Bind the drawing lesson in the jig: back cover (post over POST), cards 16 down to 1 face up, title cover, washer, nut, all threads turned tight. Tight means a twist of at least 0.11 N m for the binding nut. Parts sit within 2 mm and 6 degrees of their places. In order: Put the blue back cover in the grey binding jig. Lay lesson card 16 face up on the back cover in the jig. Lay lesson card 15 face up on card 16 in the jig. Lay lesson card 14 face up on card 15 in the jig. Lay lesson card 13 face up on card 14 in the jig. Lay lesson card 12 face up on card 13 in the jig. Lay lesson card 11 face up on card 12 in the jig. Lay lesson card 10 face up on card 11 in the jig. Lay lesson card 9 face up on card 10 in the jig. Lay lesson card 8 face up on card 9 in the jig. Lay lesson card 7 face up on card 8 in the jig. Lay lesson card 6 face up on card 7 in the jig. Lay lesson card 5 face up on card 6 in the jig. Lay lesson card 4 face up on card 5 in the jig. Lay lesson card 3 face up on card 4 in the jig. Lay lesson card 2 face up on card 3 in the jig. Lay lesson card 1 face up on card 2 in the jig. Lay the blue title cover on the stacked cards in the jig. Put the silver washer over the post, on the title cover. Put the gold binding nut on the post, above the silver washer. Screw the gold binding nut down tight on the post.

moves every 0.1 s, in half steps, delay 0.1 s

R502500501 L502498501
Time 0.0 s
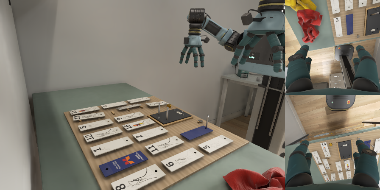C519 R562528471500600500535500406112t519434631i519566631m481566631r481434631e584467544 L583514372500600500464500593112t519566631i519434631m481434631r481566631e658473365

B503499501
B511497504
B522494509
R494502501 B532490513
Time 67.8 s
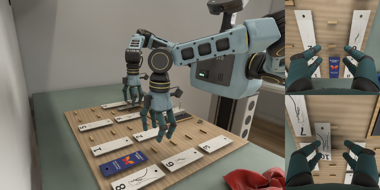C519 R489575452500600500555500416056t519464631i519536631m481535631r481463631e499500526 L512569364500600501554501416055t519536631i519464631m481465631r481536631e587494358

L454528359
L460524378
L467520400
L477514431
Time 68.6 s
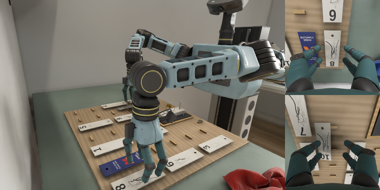C519 R489575452500600500555500416056t519464631i519536631m481535631r481463631e499499526 L502575336500600501554501416055t519536631i519464631m481465631r481536631e574513363

hold
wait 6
R504500505502500497500 L503500502
R505500511505500489500
R509504523510500478500
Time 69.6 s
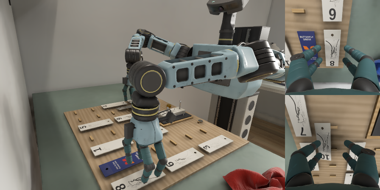C519 R489575452501600500555500416056t519464631i519536631m481535631r481463631e499500526 L502575336500600500554500416055t519536631i519464631m481465631r481536631e574513363

R512506532517500468500 L503498502
R514508539520500460500
R514506539522498457500
R512506532518498464500
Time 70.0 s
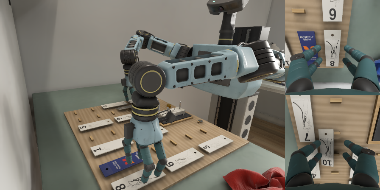C519 R490576457515599507554498416056t519464631i519536631m481535631r481463631e499501525 L502575336500600500554500416055t519536631i519464631m481465631r481536631e574513363

R510506524514498473500
R507512515509500484500
R504520508
R502524504
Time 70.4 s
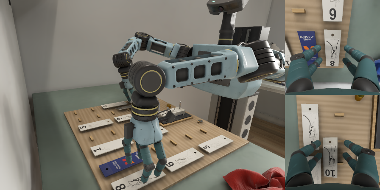C519 R492577461531594516555496416056t519464631i519536631m481535631r481463631e497504523 L502575336500600500554500416055t519536631i519464631m481465631r481536631e574513363

R502524501
R503520499
R503514499
R503508499
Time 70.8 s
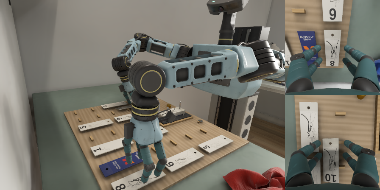C519 R492581462533593517554496416056t519464631i519536631m481535631r481463631e497505522 L502575336500600500554500416055t519536631i519464631m481465631r481536631e574513363

R504504498
R506500495
R510500490r500501500
R513500485
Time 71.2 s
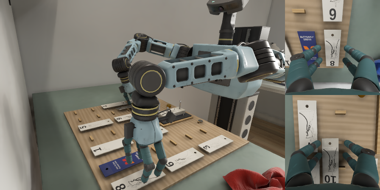C519 R492582461532593517554496416056t519464631i519536631m481535631r481462631e496506521 L502575336500600500554500416055t519536631i519464631m481465631r481536631e574513363

R515500481
R516500480r500503500
R515500481
R514500483
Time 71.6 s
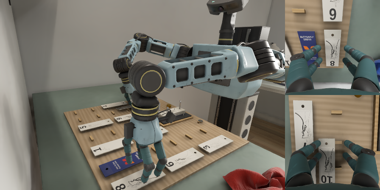C519 R494582459532593517554497416056t519464631i519536631m481535631r481462631e496505519 L502575336500600500554500416055t519536631i519464631m481465631r481536631e574513363

R511500488r500504500
R506498495r500505500
R503494499
R499486504r500506500
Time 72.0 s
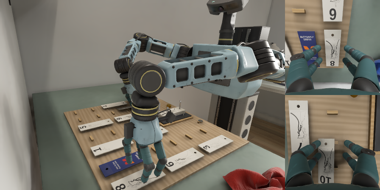C519 R495582457532593517554497416056t519464631i519536631m481535631r481461631e496505518 L502575336500600500554500416055t519536631i519464631m481465631r481536631e574513363

R498480506r500506500
R498478506498500503500r500502500
R499478502494500508500r500499500
R494476498489500519500r500497500
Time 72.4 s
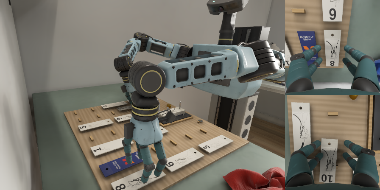C519 R495579457532593516554496416056t519464631i519536631m481535631r481467631e496505519 L502575336500600500554500416055t519536631i519464631m481465631r481536631e574513363

R487474494485500529500
R479478488482500536500e513476526
R475484487482502541500
R475490487482502536500
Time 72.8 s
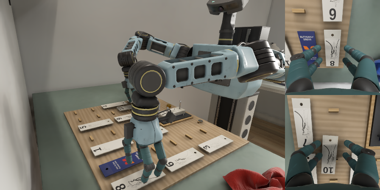C519 R493576456520597510555497416056t519464631i519536631m481535631r481464631e498502523 L502575336500600500554500416055t519536631i519464631m481465631r481536631e574513363

R479494488485500529500
R486496493489500519500
R492496494494500513500
hold
